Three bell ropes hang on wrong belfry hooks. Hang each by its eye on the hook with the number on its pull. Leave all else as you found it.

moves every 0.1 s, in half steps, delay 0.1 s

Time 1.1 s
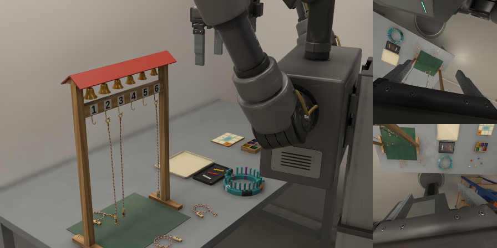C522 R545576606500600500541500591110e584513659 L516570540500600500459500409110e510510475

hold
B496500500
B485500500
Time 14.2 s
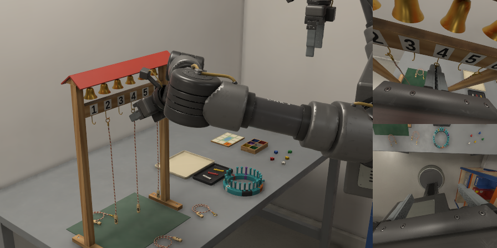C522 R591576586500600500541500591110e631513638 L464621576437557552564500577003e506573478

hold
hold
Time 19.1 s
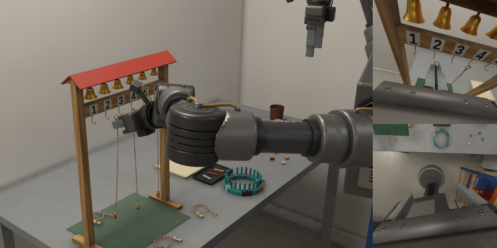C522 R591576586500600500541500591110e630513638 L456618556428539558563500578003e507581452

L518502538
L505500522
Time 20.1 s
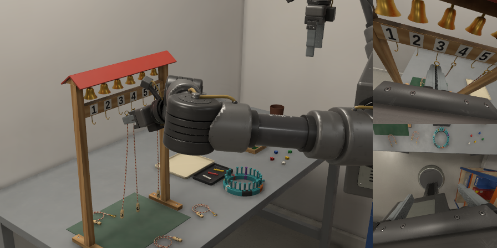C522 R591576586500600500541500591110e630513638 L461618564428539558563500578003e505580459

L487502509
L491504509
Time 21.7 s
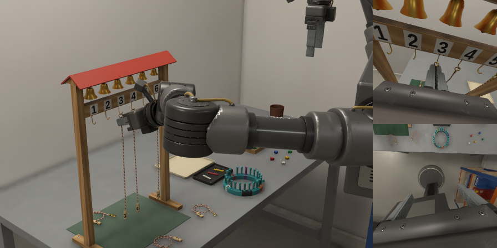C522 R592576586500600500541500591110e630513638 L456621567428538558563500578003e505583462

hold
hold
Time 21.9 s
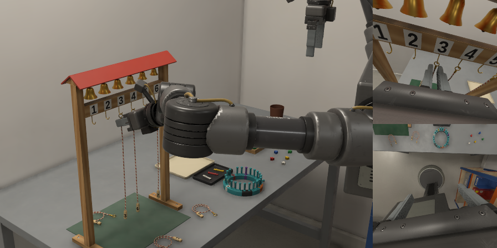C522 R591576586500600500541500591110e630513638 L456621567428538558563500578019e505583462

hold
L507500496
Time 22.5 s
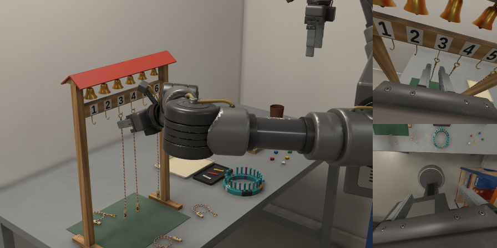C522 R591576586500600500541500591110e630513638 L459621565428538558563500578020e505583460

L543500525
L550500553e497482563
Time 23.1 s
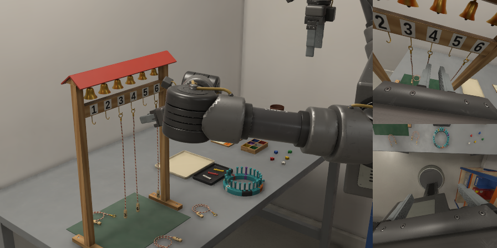C522 R591576586500600500541500591110e630513638 L475622577428538558563500578020e504580476

L543500556
L521500536
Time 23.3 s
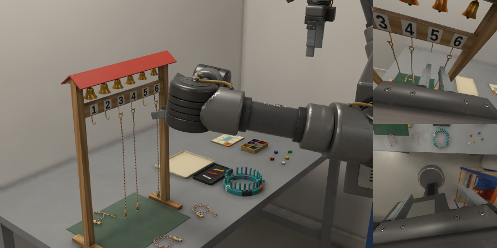C522 R592576586500600500541500591110e630513638 L482622586428538558563500578020e506580487

L503500523
L491498514
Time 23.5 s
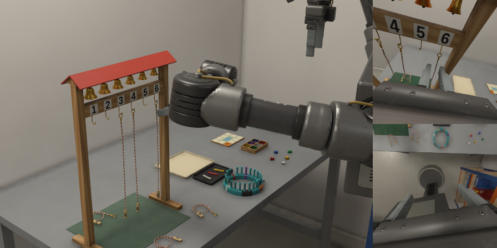C522 R592576586500600500541500591110e630513638 L484622590428538558563500578020e507580493

hold
hold
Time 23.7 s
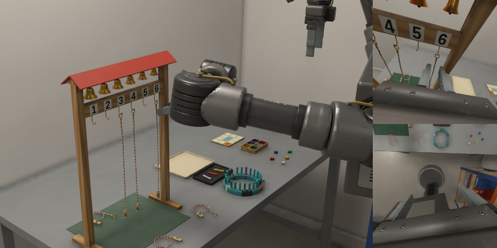C522 R591576586500600500541500591110e630513638 L484622592428538558563500578020e507580494

hold
hold
hold
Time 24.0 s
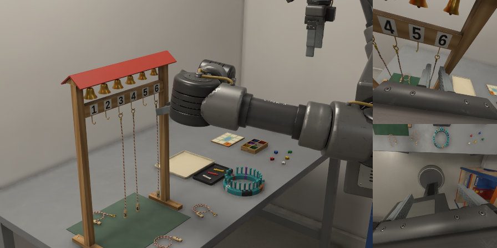C522 R591576586500600500541500591110e630513638 L483621592428538558563500578020e507580494

L490498507
L482496514
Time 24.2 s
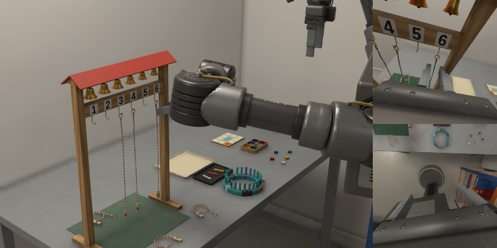C522 R591576586500600500541500591110e630513638 L483621592428538558563500578020e507580494

L480498517
L483502516
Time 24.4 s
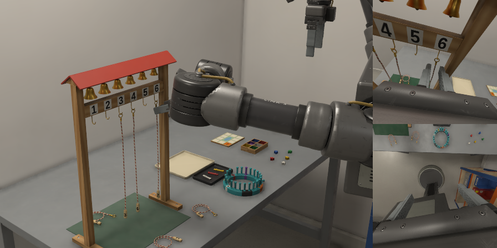C522 R591576586500600500541500591110e630513638 L481621594428538558563500578020e507580494

L489504510
hold
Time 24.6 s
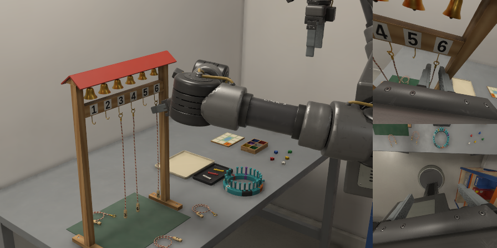C522 R591576586500600500541500591110e630513638 L479621595428538558563500578020e507580495

hold
L501500497500500500480
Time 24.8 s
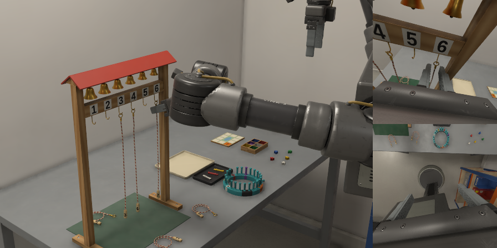C522 R591576586500600500541500591110e630513638 L479622595428538558563500578020e507580495

hold
L500500500
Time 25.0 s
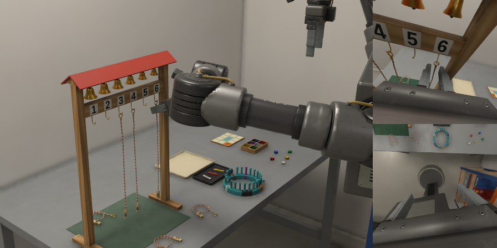C522 R591576586500600500541500591110e630513638 L479622595428538558563500578019e507580495

hold
hold
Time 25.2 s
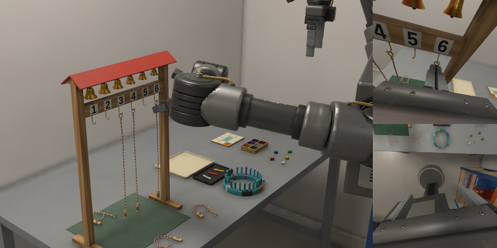C522 R591576586500600500541500591110e630513638 L479622595428538558563500578003e507580495

hold
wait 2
L502496499e503488501
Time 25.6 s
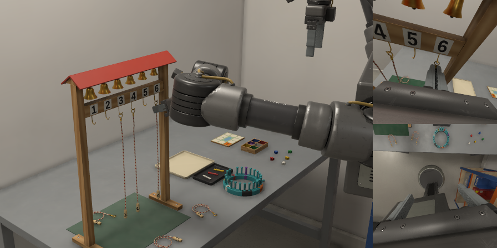C522 R591576586500600500541500591110e630513638 L479622595428538558563500578003e507580495

L504492498e504486498
L504488495
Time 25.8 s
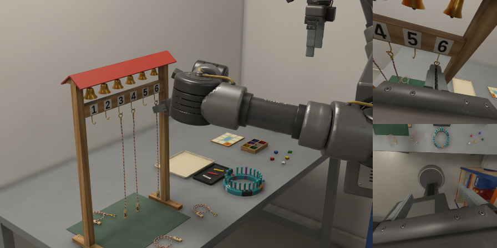C522 R591576586500600500541500591110e630513638 L479621595428538558563500578003e507580495

L506490495
L508490494
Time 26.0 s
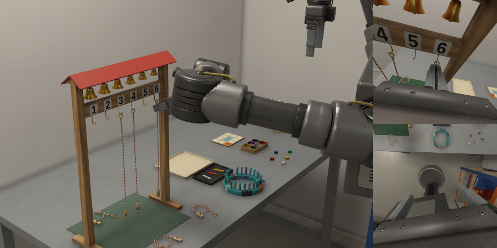C522 R591576586500600500541500591110e630513638 L480620595428538558563500578003e507578495

L509490491
L512492480
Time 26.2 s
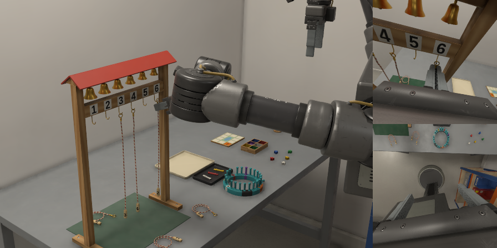C522 R591576586500600500541500591110e630513638 L481619594428538558563500578003e508578495

L517496464
L515498447
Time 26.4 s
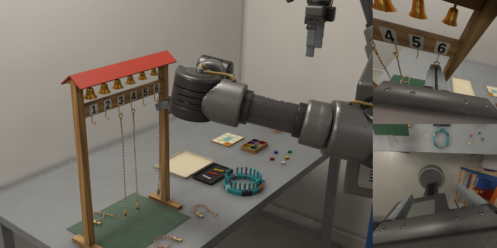C522 R591576586500600500541500591110e630513638 L482618592428538558563500578003e507577494

L506498434
L489500431
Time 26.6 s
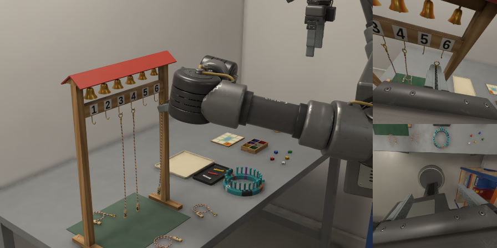C522 R592576586500600500541500591110e630513638 L483618586428538558563500578003e507577491

L474500437
L465500446
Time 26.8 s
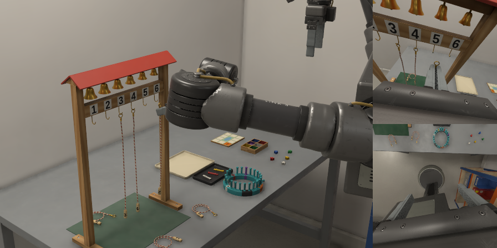C522 R592576586500600500541500591110e630513638 L482618579428538558563500578003e506577484

L465500455
L468500460
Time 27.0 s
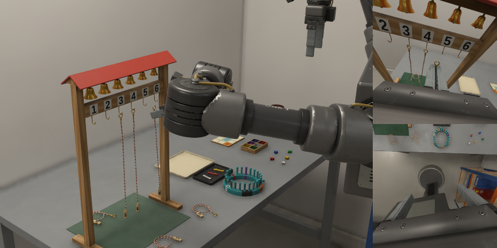C522 R591576586500600500541500591110e630513638 L478618573428538558563500578003e505578476

L472500465
L476500467
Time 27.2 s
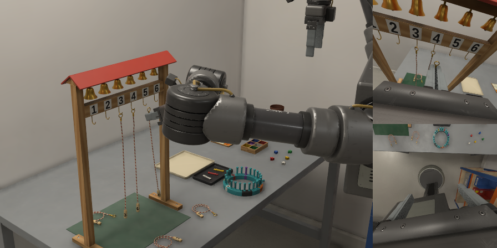C522 R591576586500600500541500591110e630513638 L475618570428539558563500578003e505579470

L477500469
L475500470
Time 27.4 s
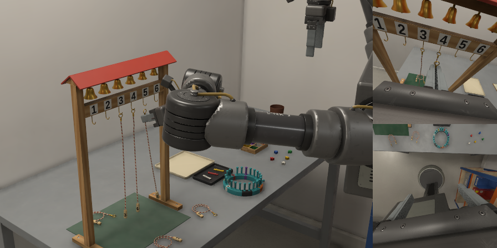C522 R591576586500600500541500591110e630513638 L473618566428538558563500578003e505580466

L476500472e506500461
L477500474e505500466
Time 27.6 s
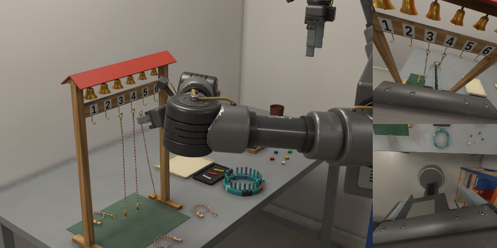C522 R591576586500600500541500591110e630513638 L470618563428539558563500578003e505582461

L480498474
L479500473
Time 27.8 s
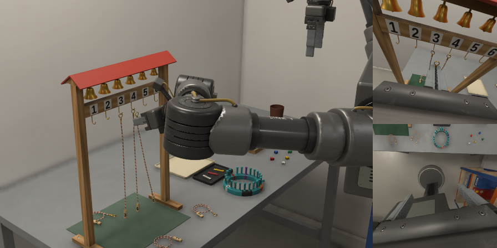C522 R591576586500600500541500591110e630513638 L468618561428538558563500578003e505581458

L480500474
L480500474
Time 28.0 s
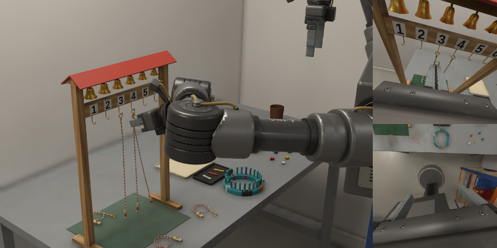C522 R592576586500600500541500591110e630513638 L466618558428539558563500578003e506582454

L480500474
L478500475
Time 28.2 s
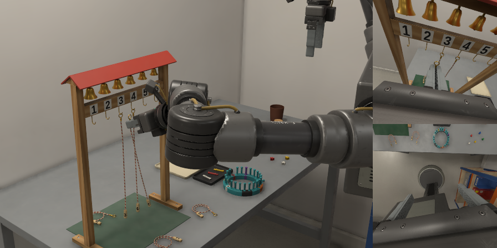C522 R591576586500600500541500591110e630513638 L463618555428538558563500578003e506583451

L477500478
L476500483
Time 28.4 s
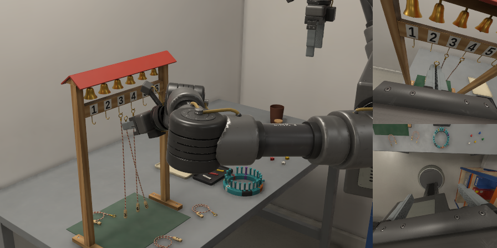C522 R591576586500600500541500591110e630513638 L461618553428538558563500578003e507584449

L476500488
L486498494
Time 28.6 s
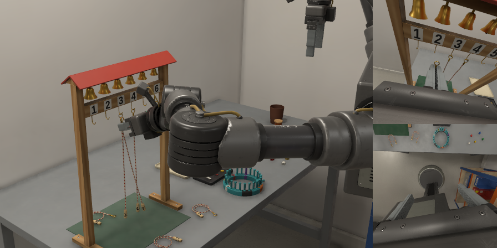C522 R591576586500600500541500591110e630513638 L459618551428539558563500578003e507584447

L495498498
hold
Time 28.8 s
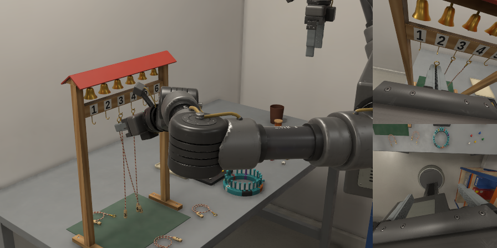C522 R591576586500600500541500591110e630513638 L457618551428539558563500578003e508585446

hold
hold
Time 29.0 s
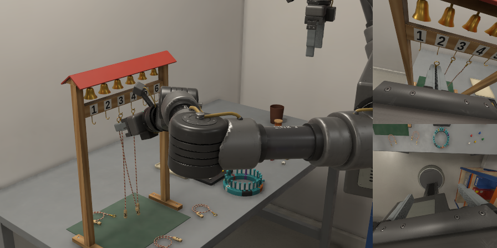C522 R591576586500600500541500591110e630513638 L457618551428538558563500578003e508585446

L498500501
L491502509
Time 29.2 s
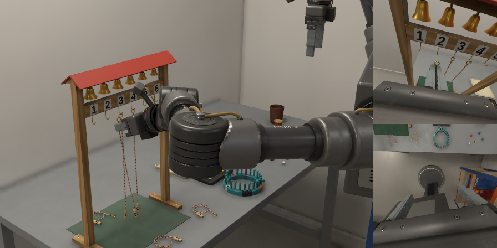C522 R591576586500600500541500591110e630513638 L457618551428538558563500578003e508585446

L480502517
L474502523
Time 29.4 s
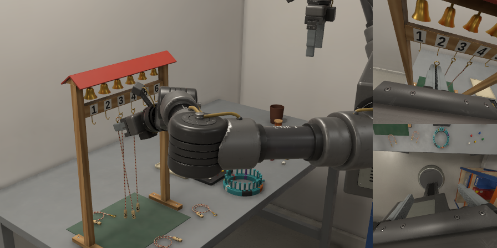C522 R591576586500600500541500591110e630513638 L456619552428538558563500578003e507585446

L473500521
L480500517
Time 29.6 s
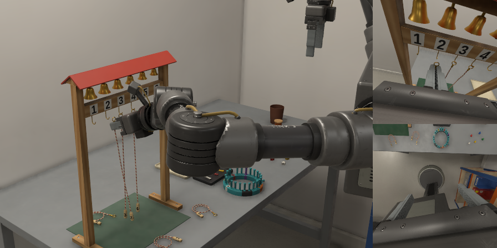C522 R591576586500600500541500591110e630513638 L453619554428539558563500578003e507585449

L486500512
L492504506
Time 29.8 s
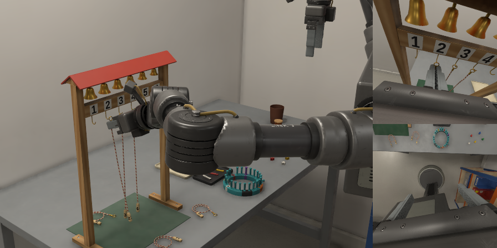C522 R591576586500600500541500591110e630513638 L451619556428539558563500578003e506586451

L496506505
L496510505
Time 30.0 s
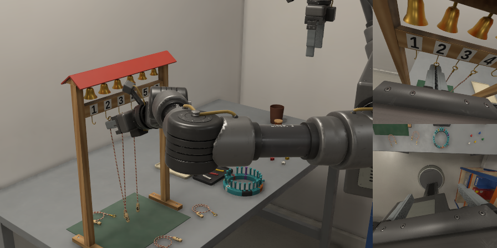C522 R591576586500600500541500591110e630513638 L450619557428538558563500578003e506586452

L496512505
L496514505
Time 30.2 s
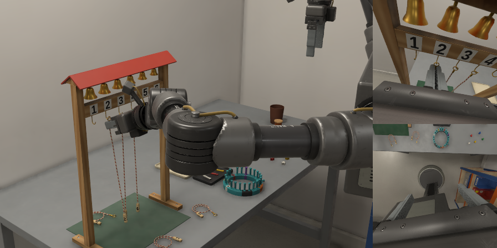C522 R592575586500600500541500591110e630513638 L450620557428538558563500578003e506586452

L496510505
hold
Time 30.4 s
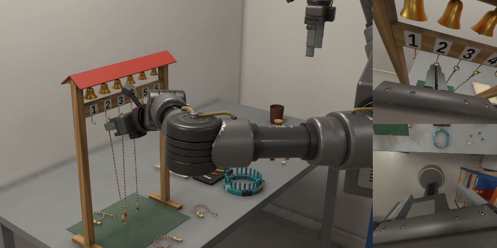C522 R591576586500600500541500591110e630513638 L449621558428538558563500578003e506587453

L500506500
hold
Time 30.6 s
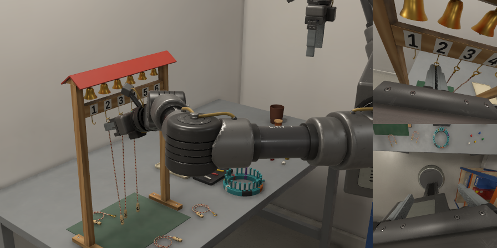C522 R592575586500600500541500591110e630513638 L449621558428538558562500578003e506587453

hold
hold
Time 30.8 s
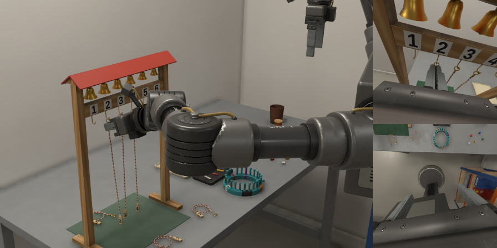C522 R592576586500600500541500591110e630513638 L449621558428538558563500578003e506587453

L500500500500500500500
hold
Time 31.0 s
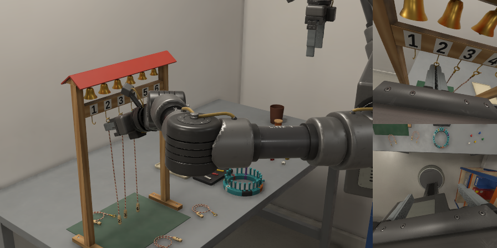C522 R592576586500600500541500591110e630513638 L449621558428538558563500578003e506587453

hold
hold
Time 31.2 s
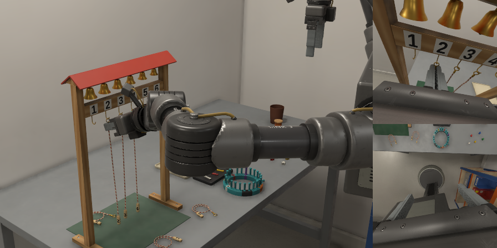C522 R591576586500600500541500591110e630513638 L449621558428538558563500578003e506588453

L500500500500500500517
hold
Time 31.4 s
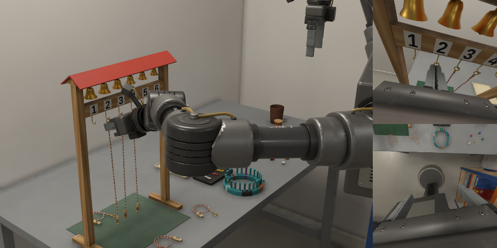C522 R591576586500600500541500591110e630513638 L449621558428538558563500578003e506588453

hold
hold
